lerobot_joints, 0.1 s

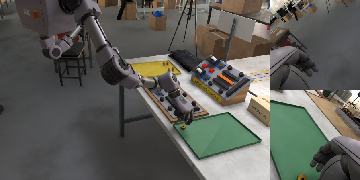R joints -26 49 88 9 -67 105, 266 -667 65, -1 0 -100, 1 -100 0, 33, tips 14 23 124, 23 71 125, 5 70 125, -11 40 66, -27 37 59. L joints 3 -8 119 -28 -89 28, 442 301 217, 0 0 -100, -79 -61 0, 60, tips 15 -9 124, 24 -84 125, 5 -84 125, -11 -40 66, -27 -38 60. Torso joints 597. Base. Camera -609 -1061 773, 67 55 -50, 64 -76 2
{"right_j1.pos": -25.9, "right_j2.pos": 49.1, "right_j3.pos": 87.9, "right_j4.pos": 9.4, "right_j5.pos": -67.3, "right_j6.pos": 105.1, "right_grip.pos": 34, "right_thumb_x.pos": 14.4, "right_thumb_y.pos": 22.8, "right_thumb_z.pos": 124.5, "right_index_x.pos": 22.6, "right_index_y.pos": 70.8, "right_index_z.pos": 125.4, "right_middle_x.pos": 5.0, "right_middle_y.pos": 70.2, "right_middle_z.pos": 125.3, "right_ring_x.pos": -11.3, "right_ring_y.pos": 40.2, "right_ring_z.pos": 66.1, "right_little_x.pos": -27.0, "right_little_y.pos": 37.3, "right_little_z.pos": 59.5, "left_j1.pos": 2.7, "left_j2.pos": -8.1, "left_j3.pos": 118.8, "left_j4.pos": -28.5, "left_j5.pos": -89.2, "left_j6.pos": 27.6, "left_grip.pos": 62, "left_thumb_x.pos": 15.3, "left_thumb_y.pos": -9.4, "left_thumb_z.pos": 124.1, "left_index_x.pos": 23.9, "left_index_y.pos": -84.1, "left_index_z.pos": 125.2, "left_middle_x.pos": 5.0, "left_middle_y.pos": -84.5, "left_middle_z.pos": 124.9, "left_ring_x.pos": -11.3, "left_ring_y.pos": -39.8, "left_ring_z.pos": 65.9, "left_little_x.pos": -27.1, "left_little_y.pos": -37.8, "left_little_z.pos": 59.6, "t1.pos": 596.8, "forward.pos": 0.0, "left.pos": 0.0, "turn_left.pos": 0.0}

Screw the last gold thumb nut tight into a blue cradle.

{"right_j1.pos": -22.8, "right_j2.pos": 46.0, "right_j3.pos": 84.1, "right_j4.pos": 7.2, "right_j5.pos": -65.9, "right_j6.pos": 102.5, "right_grip.pos": 34, "right_thumb_x.pos": 14.4, "right_thumb_y.pos": 22.6, "right_thumb_z.pos": 123.8, "right_index_x.pos": 22.3, "right_index_y.pos": 71.4, "right_index_z.pos": 125.4, "right_middle_x.pos": 5.0, "right_middle_y.pos": 69.9, "right_middle_z.pos": 125.1, "right_ring_x.pos": -11.4, "right_ring_y.pos": 39.9, "right_ring_z.pos": 65.9, "right_little_x.pos": -27.0, "right_little_y.pos": 37.3, "right_little_z.pos": 59.6, "left_j1.pos": 2.7, "left_j2.pos": -8.0, "left_j3.pos": 118.8, "left_j4.pos": -28.4, "left_j5.pos": -89.2, "left_j6.pos": 27.6, "left_grip.pos": 62, "left_thumb_x.pos": 15.5, "left_thumb_y.pos": -9.1, "left_thumb_z.pos": 124.2, "left_index_x.pos": 24.0, "left_index_y.pos": -83.9, "left_index_z.pos": 125.2, "left_middle_x.pos": 5.0, "left_middle_y.pos": -84.9, "left_middle_z.pos": 124.8, "left_ring_x.pos": -11.5, "left_ring_y.pos": -39.6, "left_ring_z.pos": 65.4, "left_little_x.pos": -27.1, "left_little_y.pos": -37.8, "left_little_z.pos": 59.7, "t1.pos": 596.8, "forward.pos": -0.1, "left.pos": 0.1, "turn_left.pos": 0.0}
